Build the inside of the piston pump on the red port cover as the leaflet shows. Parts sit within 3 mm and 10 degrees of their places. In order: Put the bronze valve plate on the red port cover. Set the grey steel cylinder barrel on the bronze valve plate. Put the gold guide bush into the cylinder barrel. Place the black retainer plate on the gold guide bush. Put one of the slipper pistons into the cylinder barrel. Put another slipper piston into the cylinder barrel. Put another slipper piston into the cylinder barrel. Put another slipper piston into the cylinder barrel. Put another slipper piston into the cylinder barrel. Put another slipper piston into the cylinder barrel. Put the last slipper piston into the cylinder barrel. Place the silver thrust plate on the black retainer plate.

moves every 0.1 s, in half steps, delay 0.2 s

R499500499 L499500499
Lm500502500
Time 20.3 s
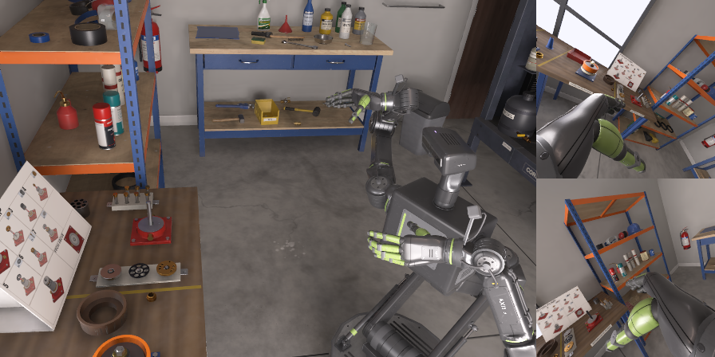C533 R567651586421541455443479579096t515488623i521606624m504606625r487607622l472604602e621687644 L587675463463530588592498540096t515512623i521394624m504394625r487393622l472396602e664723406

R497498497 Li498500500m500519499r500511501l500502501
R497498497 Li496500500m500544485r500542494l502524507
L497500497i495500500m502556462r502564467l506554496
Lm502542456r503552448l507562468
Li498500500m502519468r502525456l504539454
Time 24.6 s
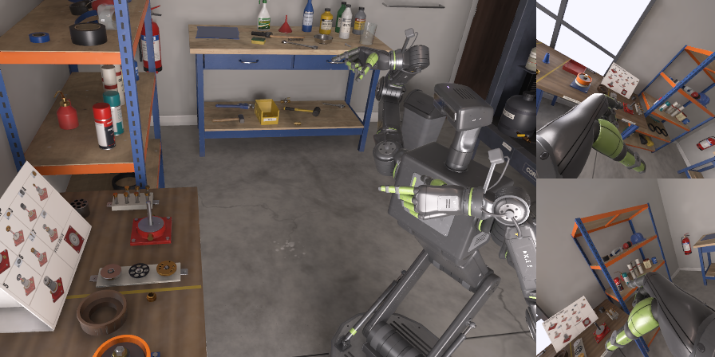C533 R567616586421541454443479579071t515488623i516605624m506544574r490540566l478539560e621653644 L587640463463530588592498540072t515512623i516395624m506456574r490459566l478461560e664689406

R473508482479480488500e479510507
R469512475473476482500e469514509
R466512469464470476500e459516508
R463510464457466472500e451520508
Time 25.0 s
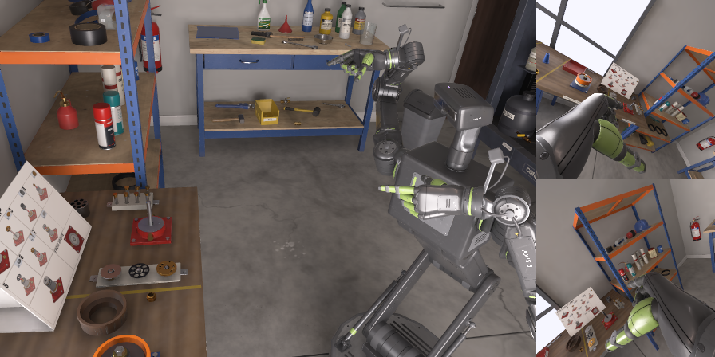C533 R563618582431540439432495573071t515488623i516605624m506544574r490540566l478539560e615655645 L587640463463530588592498540072t515512623i516395624m506456574r490459566l478461560e664689406

R463508458450464468500e445524508
R463506452444460463500e439528505
R461500451437458456500e432532501
R460492450431458447500e425534497
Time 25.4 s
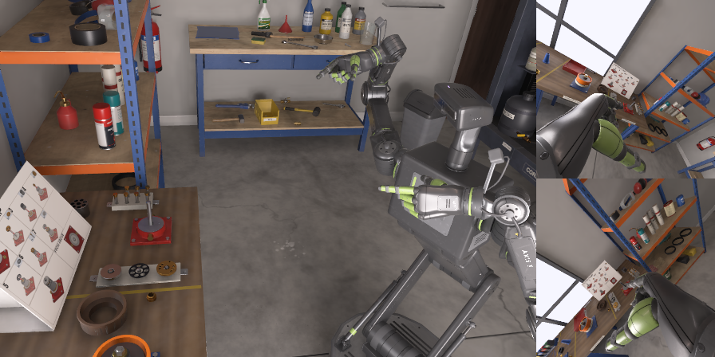C533 R556620572459527413419534548071t515488623i516605624m506544574r490540566l478539560e603660647 L587640463463530588592498540072t515512623i516395624m506456574r490459566l478461560e664689406

R457484450428456439500e421538493
R451476453424456432500e415540484
R440470458423458422500e413542477
R426470461424458412500e412544470
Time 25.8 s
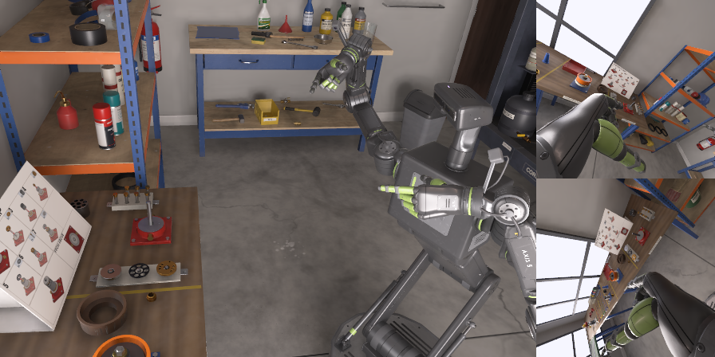C533 R549616561494485401438578491071t515488623i516605624m506544574r490540566l478539560e586668645 L587640463463530588592498540072t515512623i516395624m506456574r490459566l478461560e664689406

R409474462426458403500
R389482459428458396500
R368498452433460388500
R351518441440460381500
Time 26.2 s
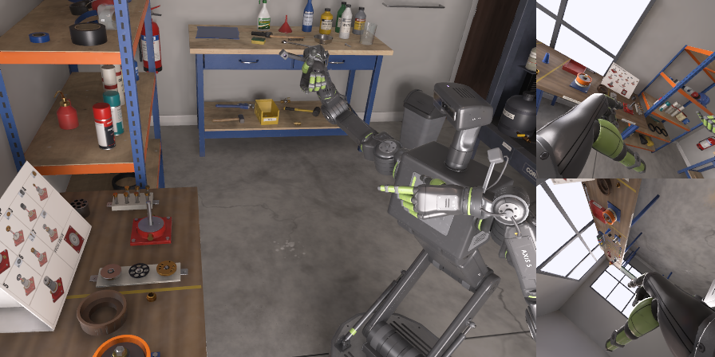C533 R530608553493435424510575435071t515488623i516605624m506544574r490540566l478539560e566678636 L586640463463530588592498540072t515512623i516395624m506456574r490459566l478461560e664689406

R340546423446460375500e418550423
R330580408450464368500e432540423
R332606409457476366500e450534431
R343626426467490373500
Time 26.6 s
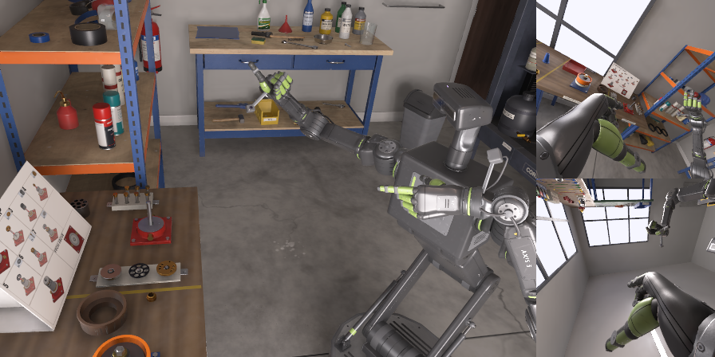C533 R494615539446436446572498430071t515488623i516605624m506544574r490540566l478539560e549689620 L586640462463530588592498540072t515512623i516395624m506456574r490459566l478461560e664689406

R361642443473500379500
R382664449477506383500
R406682450480512386500
R429694453481516390500
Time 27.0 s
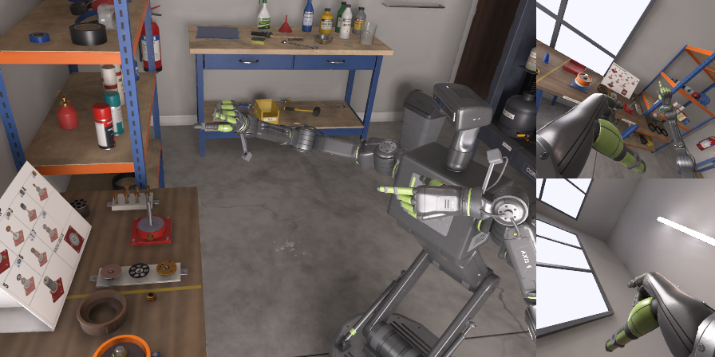C533 R459648522414496449536424445071t515488623i516605624m506544574r490540566l478539560e542694607 L586640462463530588592498540072t515512623i516395624m506456574r490459566l478461560e664689406

R453698457483520394500e484522454
R474682464486524403500e485518452
R481632468488528418500e484516439
R478564465486530437500e478506420
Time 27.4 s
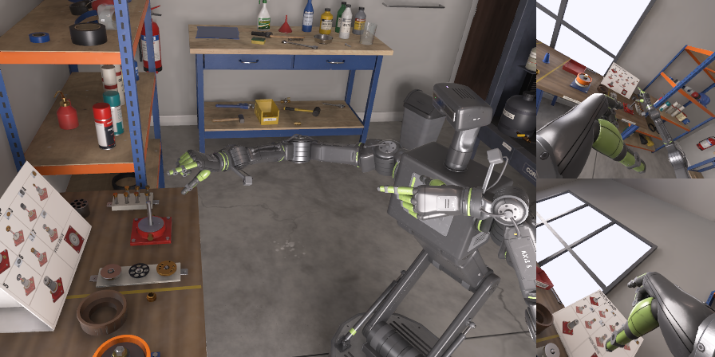C533 R445694511433558454459419457071t515488623i516605624m506544574r490540566l478539560e538699597 L586640462463530588592497540072t515512623i516395624m506456574r490459566l478461560e664689406

R478508456485528449500
R489490451487524456500
R505490449490518459500
R518494447491514458500e493478418
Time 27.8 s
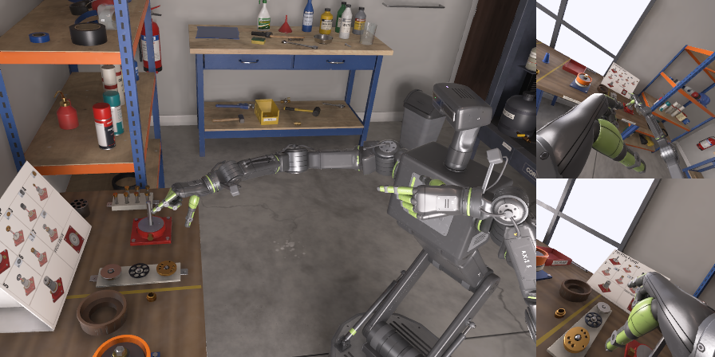C533 R441707502458580457419446477071t515488623i516605624m506544574r490540566l478539560e534698579 L586640462463530588592498540072t515512623i516395624m506456574r490459566l478461560e664688406

R528496446492510459500e497480419
R535498447495506465500e502482429
R536498451497502469500
R538496456497500472500
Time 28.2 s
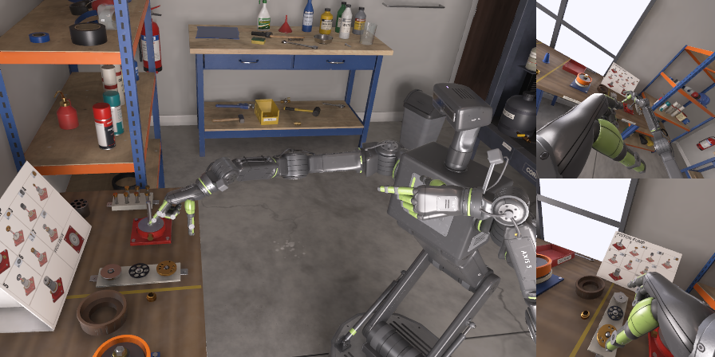C533 R446707490481587455404473488071t515488623i516605624m506544574r490540566l478539560e533694563 L586640462463530588592498540072t515512623i516395624m506456574r490459566l478461560e664689405

R536496463498500476500
R534498471498500479500
R528496477498500484500
R521496484500500489500
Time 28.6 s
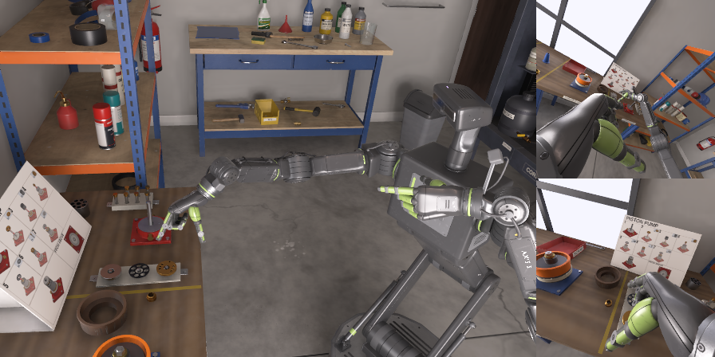C533 R454707480499589454401493489071t515488623i516605624m506544574r490540566l478539560e534690554 L586640462463530588592498540072t515512623i516395624m506456574r490459566l478461560e664688406

R511498494
R506498500
R503498503
hold
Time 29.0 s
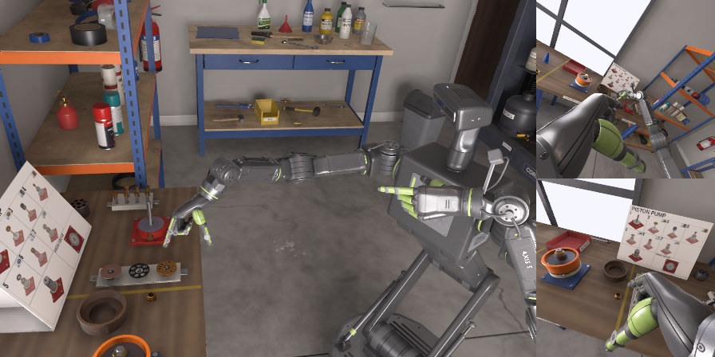C533 R458707477506588453401500489071t515488623i516605624m506544574r490540566l478539560e535689552 L586640462463530588592498540072t515512623i516395624m506456574r490459566l478461560e664689406

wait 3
R504496501
hold
R504496504
hold
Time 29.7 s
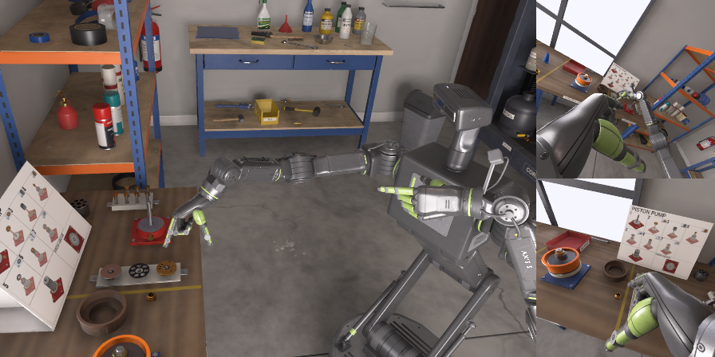C533 R458707477505588453401500488071t515488623i516605624m506544574r490540566l478539560e535689552 L586640462463530588592498540072t515512623i516395624m506456574r490459566l478461560e664689406

hold
R501498501t500501500i500499500 L500502500t500499500i500501500
Rt500512501i500489501 L491522494496494496500t500488501i499511501
L480546489490488490500
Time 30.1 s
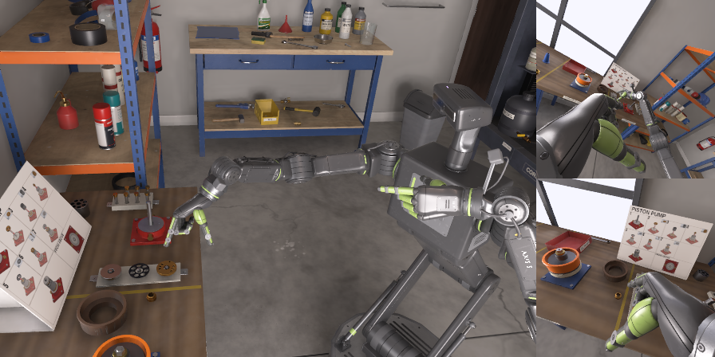C533 R458707478505588453401500489071t515488623i516605624m506544574r490540566l478539560e535689552 L586640462463530588592498540072t515512623i516395624m506456574r490459566l478461560e664689406

Rt500508501i500492501 L470566482484484485500t500492502i500507502
Rt500506500i500494500 L466580475481482482500t500483501i501517501m500500498r500500498l501500498
Rt500509501i500490501m500500499l501500499 L464588471480480480500t500495501i500506501m501500500r500501500l501500500
Rt500504500i499497500m501500500l501500500 L466592469480480480500t501482500i501517500m500500498r500500499l500500498
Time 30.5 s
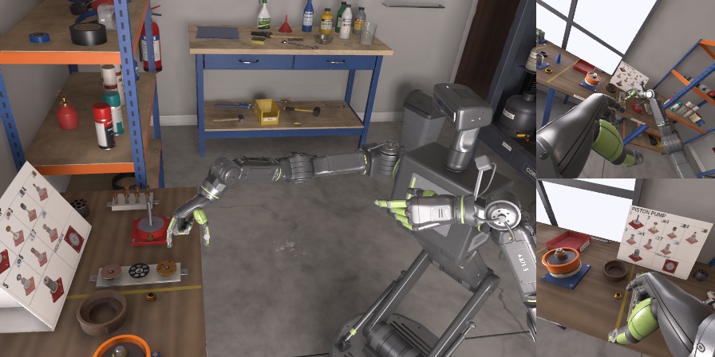C533 R458707477505588453401500489055t515499624i516594625m506544574r490540566l478539560e535689552 L581652458458541581587494548055t515501625i515405626m506456574r490459566l478461560e666690405

L471592469479480482500t500503499i500496499m500500501r500500501l500500501
Rm500500501 L477592469479478482500t500494499i500507499m500500499r500499500l500500499
Rt500499500 L481594468477478481500t499508499i499492499m500500501r500500501l500500501
L485594466476480479500m500500501
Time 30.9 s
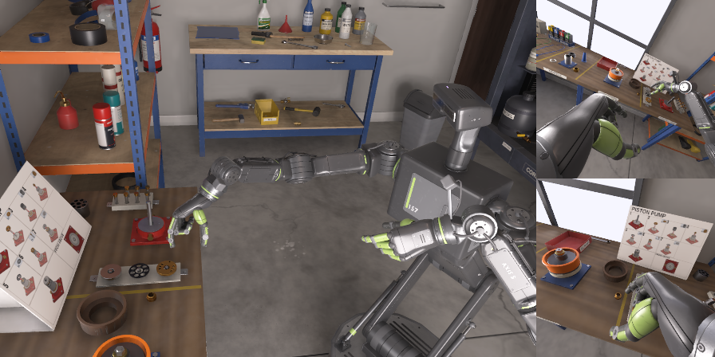C533 R458707477505588453401500489047t515504625i515590625m507544574r490540566l479539560e535689552 L573674451454559567578491562038t516489625i516417626m506456573r490460565l479461559e667693405

L491592466474480481500
L497592469474480481500
L502588469473482482500
L505580472474484483500
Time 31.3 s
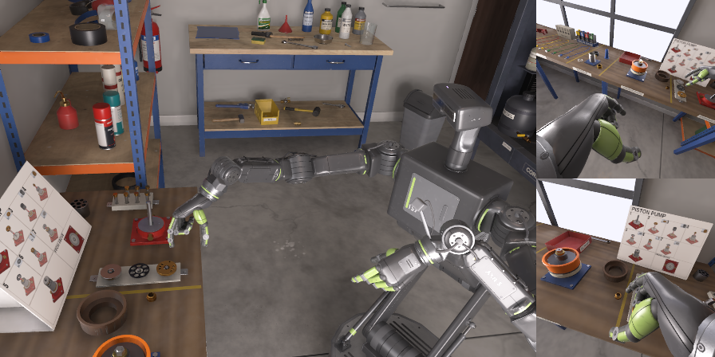C533 R458707477505588453401500489048t515503625i515590625m506544575r490540566l479539560e535689552 L570696442455576547566493575046t515495625i515411625m506457574r490460566l478461559e666696406

L507564479480486486500e500510500
L507544484486490492500
L506520491491494494500
hold
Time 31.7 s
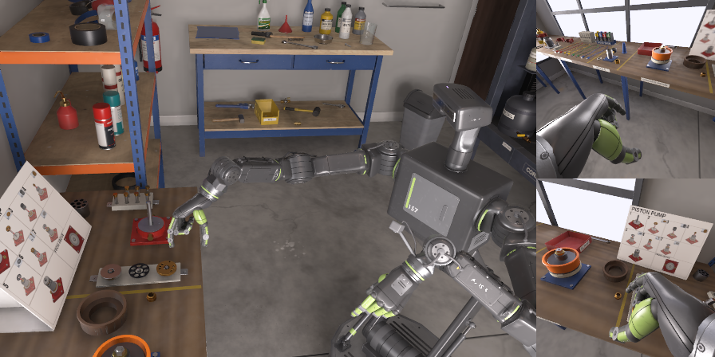C533 R458707477505588453401500489048t515503625i515590625m506544575r490540566l479539560e535689552 L571712436460587528556499583047t515496625i515411625m506457574r490460566l478461559e666699406

hold
hold
hold
L501496501
L503496503
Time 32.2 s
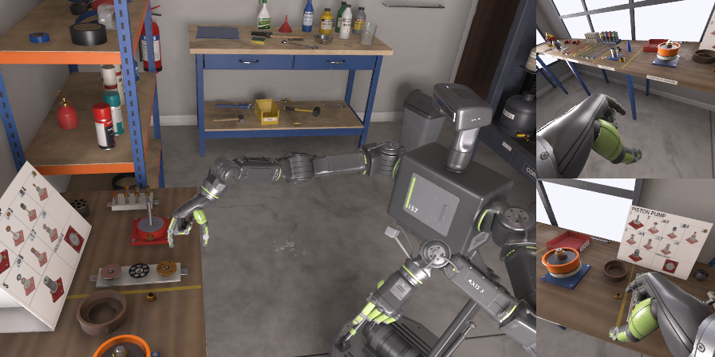C533 R458707478505588453401500489048t515503625i515590625m506544575r490540566l479539560e535689552 L571714435461588526555500584047t515496625i515411625m506457574r490460566l478461559e666699406

L503496503
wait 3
B502500499
B506498496
B513496492
B520494487
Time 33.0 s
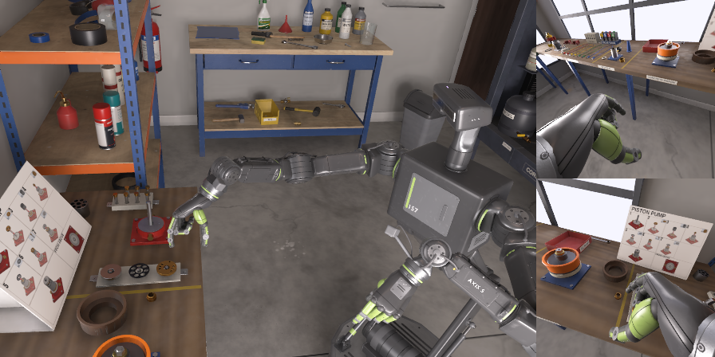C533 R458707478505588453401500489048t515503625i515590625m506544575r490540566l479539560e534689552 L571714435461588526555500584047t515496625i515411625m506457574r490460566l478461559e664699406

B527492482
B534489479
B539487476
B543486472
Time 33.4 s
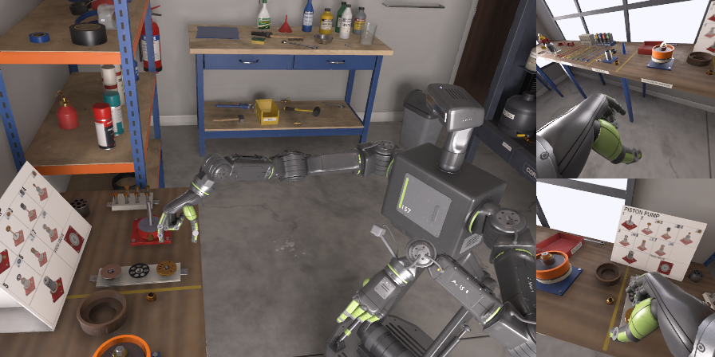C533 R446707483503588453400500493048t515503625i515590625m506544575r490540566l479539560e524688554 L557714435462588527558500581047t515496625i515411625m506457574r490460566l478461559e646699402

B547485469
B551484467
B554483466
B555482464
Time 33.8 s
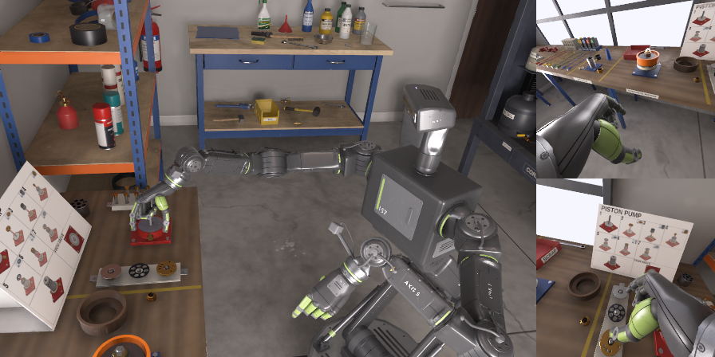C533 R422707495499588453400500502048t515503625i515590625m506544575r490540566l479539560e505689559 L528714438465588531565500576047t515496625i515411625m506457574r490460566l478461559e613699396

B556481463
B557481463
B556481464
B555482465
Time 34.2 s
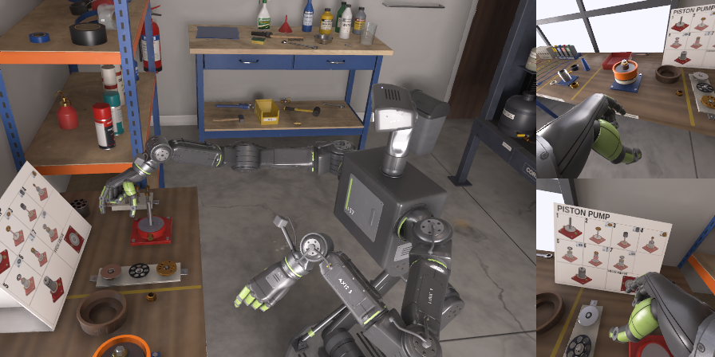C533 R394707513494588454401500513048t515503625i515590625m506544575r490540566l479539560e484689568 L493714444469588535573500568047t515496625i515411625m506457574r490460566l478461559e573699394

B552483467
B549484468
B545486471
B541487474
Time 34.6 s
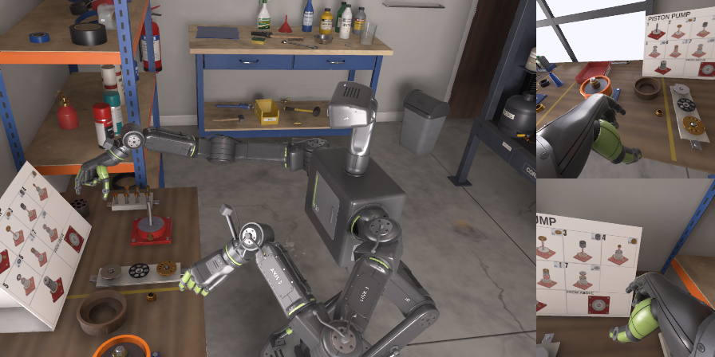C533 R369707534489588455403500524048t515503625i515590625m506544575r490540566l479539560e465689579 L460714455472588538580500560047t515496625i515411625m506457574r490460566l478461559e535699395

B536489477
B530491481
B524493485
B517494489
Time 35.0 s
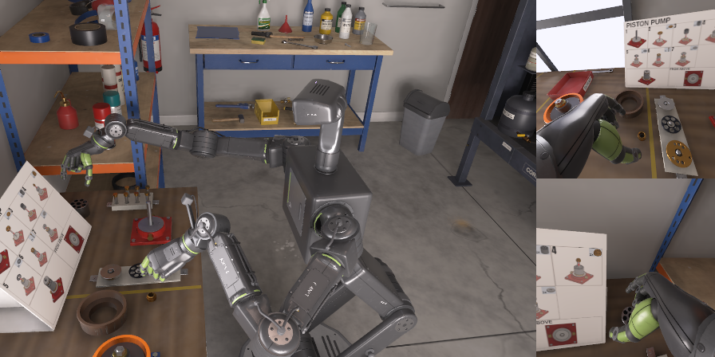C533 R352707550485588455405500531048t515503625i515590625m506544575r490540566l479539560e453689587 L437714464476589540585500553047t515496625i515411625m506457574r490460566l478461559e509699399

B510497493
hold
hold
hold
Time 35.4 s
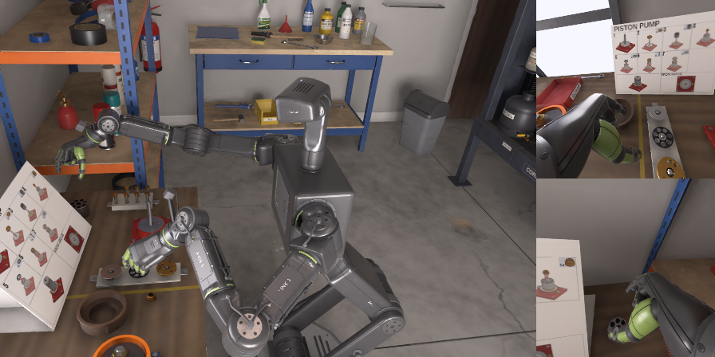C533 R347707557484588456406500534048t515503625i515590625m506544575r490540566l479539560e449689590 L429714469477589540586500551047t515496625i515411625m506457574r490460566l478461559e501699400

hold
hold
hold
hold
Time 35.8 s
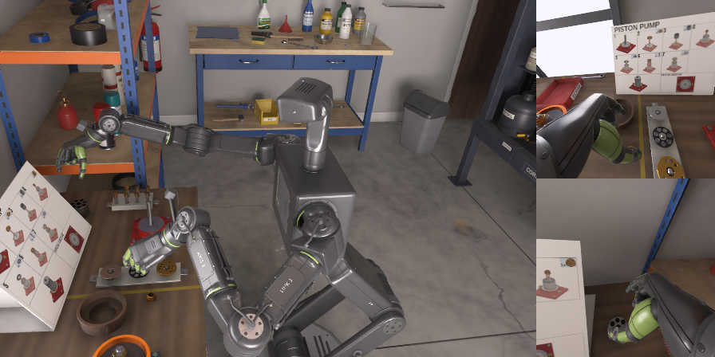C533 R347707557484588456406500534048t515503625i515590625m506544575r490540566l479539560e449689589 L430714468476588540586500551047t515496625i515411625m506457574r490460566l478461559e501699400

hold
hold
hold
L509514520500498500500
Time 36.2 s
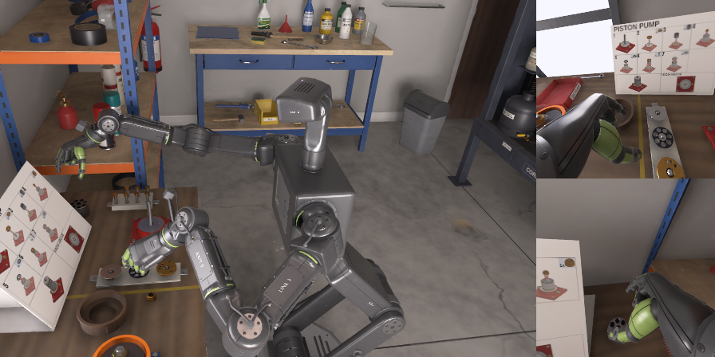C533 R347707557484588456406500534048t515503625i515590625m506544575r490540566l479539560e449689589 L429714468477588540586500551047t515496625i515411625m506457574r490460566l478461559e501699400

L516530541500496500500
L523544559500496500500
L528552566500496500500
L528556569499494501500
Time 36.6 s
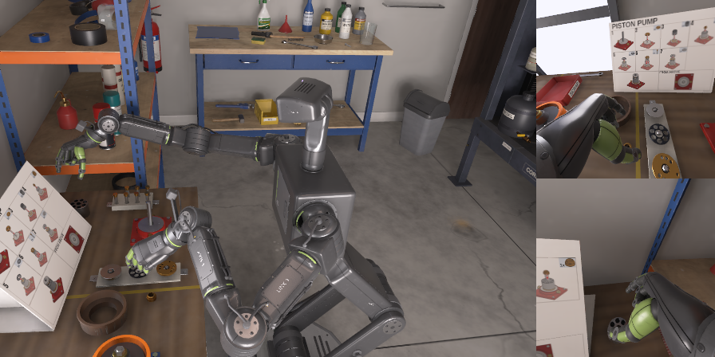C533 R347707557484588456406500534048t515503625i515590625m506544575r490540566l479539560e449689589 L431719474476588540585500552047t515496625i515411625m506457574r490460566l478461559e497703404

L526554565499494501500
L522542549500496500500
L515528534
L509514517
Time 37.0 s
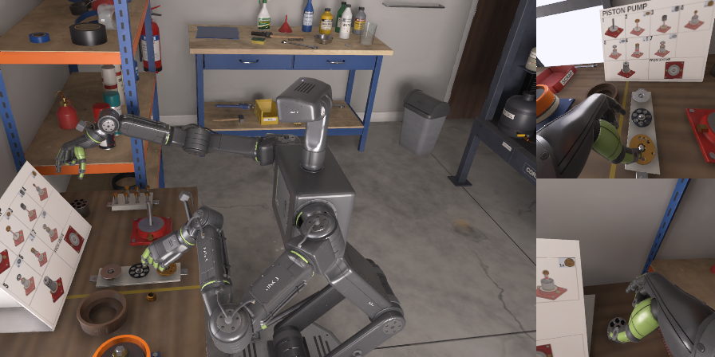C533 R347707557484588456406500534048t515503625i515590625m506544575r490540566l479539560e449689589 L437731488474588539583500555047t515496625i515411625m506457574r490460566l478461559e491711414

hold
hold
hold
hold
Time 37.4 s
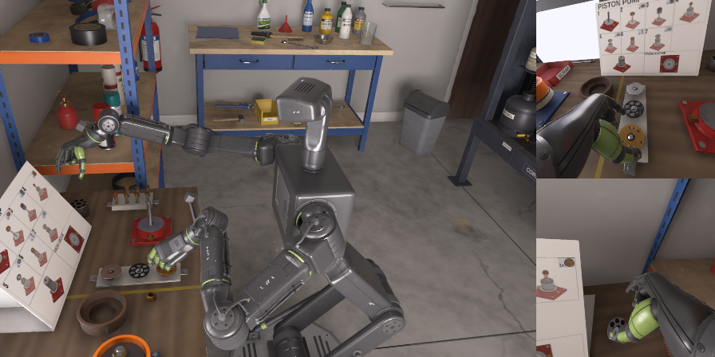C533 R347707557484588456406500534048t515503625i515590625m506544575r490540566l479539560e449689589 L438734492474588539583500556047t515496625i515411625m506457574r490460566l478461559e490712415

hold
L501498499
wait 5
L501518499e506504497
L503536500500498503500e510512496
L503540500
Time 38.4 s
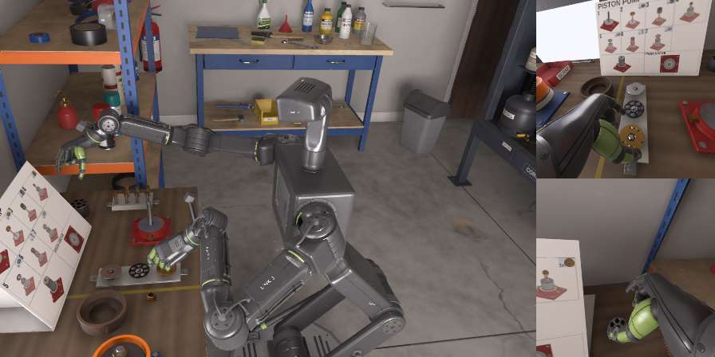C533 R347707557484588456406500534048t515503625i515590625m506544575r490540566l479539560e449689589 L438735491474588539583500556047t515496625i515411625m506457574r490460566l478461559e490713415

L503534500499500501500
L503524500
L503512500
L503506500
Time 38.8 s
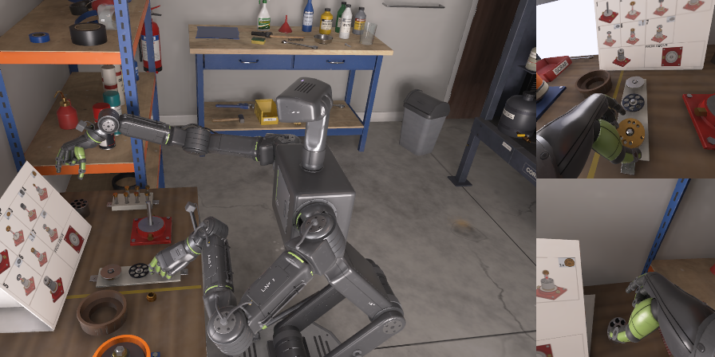C533 R347707557484588456406500534048t515503625i515590625m506544575r490540566l479539560e449689589 L438743492473588538583501556047t515496625i515411625m506457574r490460566l478461559e492716415

L503504500
hold
L501498499
hold
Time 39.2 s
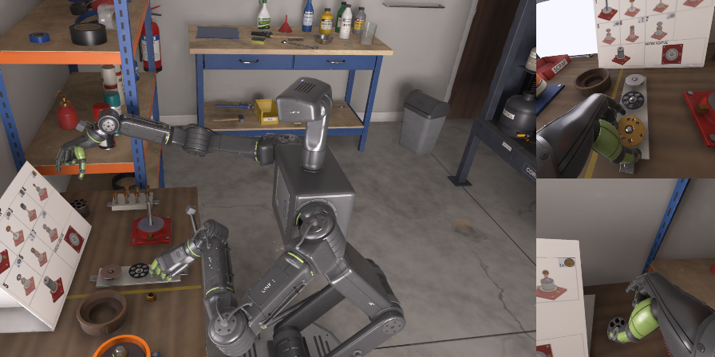C533 R347707557484588456406500534048t515503625i515590625m506544575r490540566l479539560e449689589 L438744492473588538583501556047t515496625i515411625m506457574r490460566l478461559e493717415

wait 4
Lt500489500i500511500
hold
Lt500490500
Lt501500500i501499500
Lt501495500i501504500m500500497r500500497l501500498
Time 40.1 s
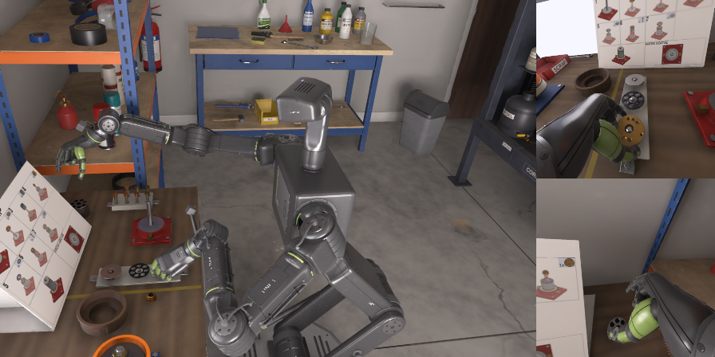C533 R347707557484588456406500534048t515503625i515590625m506544575r490540566l479539560e449689589 L438744492473588538583501556037t515490625i515418626m506457574r490460566l478461559e493717415

Lt501491499i501509499
Lm500500497r500500497l501499497
Lt501486499i501513499m500500497r500500497l501499497
Lt501485499i501513499m500500497
Lm500500497r500500497l500500498
Lm500500497r500500497l500500498
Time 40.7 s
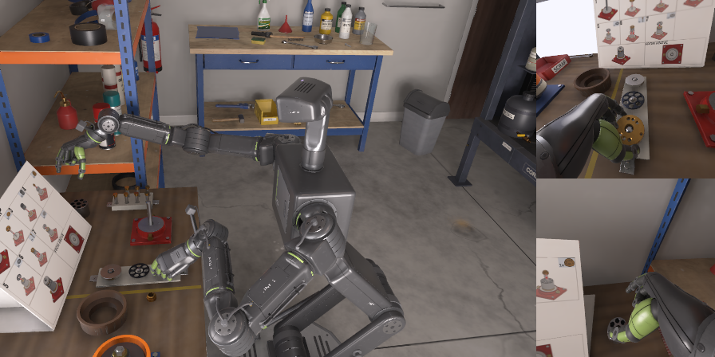C533 R347707557484588456406500534048t515503625i515590625m506544575r490540566l479539560e449689589 L438744492473588538583501556036t515489625i515419625m506456569r490460561l479460555e493717415

R504512501 L501488499i501514498m500500497l500500498
R509536506 L503474500m500500497r500499497l500499498
R513562513500502500500 L500456503501504501500
R516580518 L496440507500508500500i501513499m500499497l500499498
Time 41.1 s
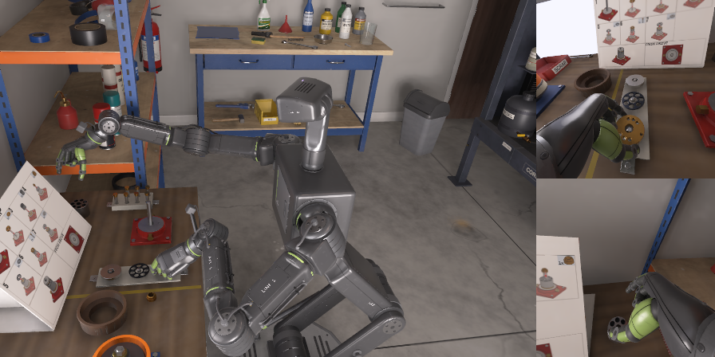C533 R348711557484588456406500534048t515503625i515590625m506544575r490540566l479539560e450692591 L438742491473588538583501556036t515489625i515420625m506456566r490460558l479460553e492716415

R516578515500502500500 L489436514500516500500e480462500
R513560510 L481448526500528500500r500499499l500499499e484466499
R509536506 L476458530500536500500e489472500
L476460530500536500500e489474500
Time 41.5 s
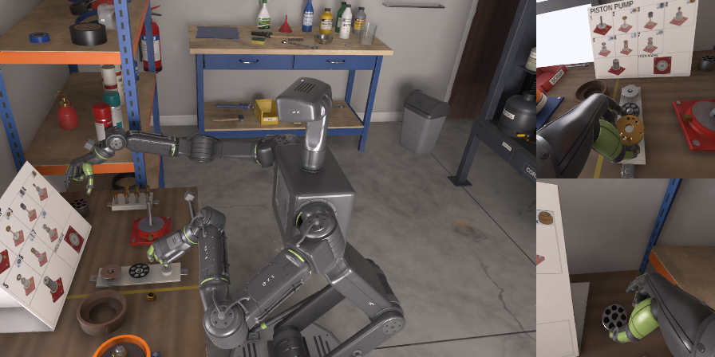C533 R350727560484588456407500536048t515503625i515590625m506544575r490540566l479539560e453702596 L436730495478588541589501545036t515489625i515419626m506455563r490459557l478459551e489709415

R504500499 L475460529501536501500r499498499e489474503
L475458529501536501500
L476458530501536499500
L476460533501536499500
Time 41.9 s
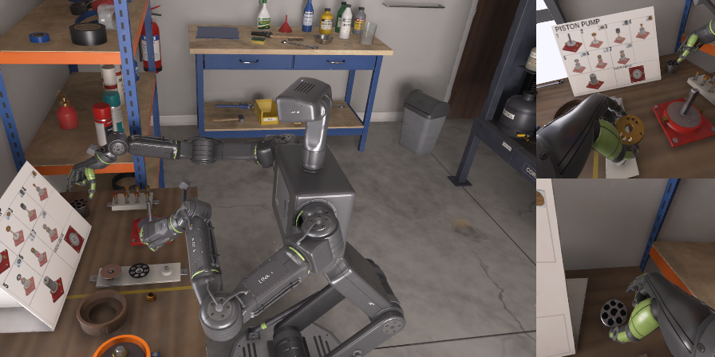C533 R350729561484588456407500535048t515503625i515590625m506544575r490540566l479539560e454704597 L430722502490589545598501519036t515489625i515419626m506455563r490457556l478458551e486703416

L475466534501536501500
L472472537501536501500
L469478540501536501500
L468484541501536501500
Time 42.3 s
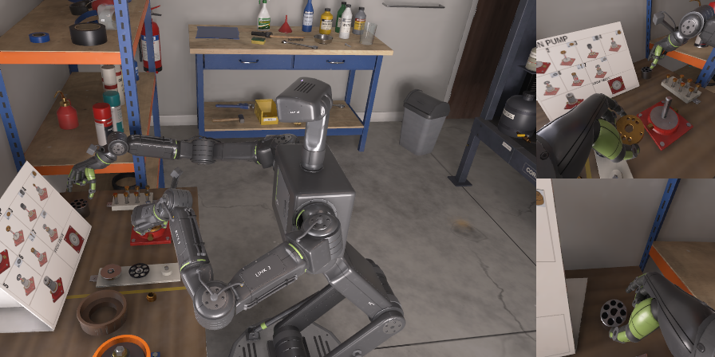C533 R350730561484588456407500536048t515503625i515590625m506544575r490540566l479539560e454704597 L424715510504588547600501491036t515489625i515419626m506455563r490457556l478458551e481699421

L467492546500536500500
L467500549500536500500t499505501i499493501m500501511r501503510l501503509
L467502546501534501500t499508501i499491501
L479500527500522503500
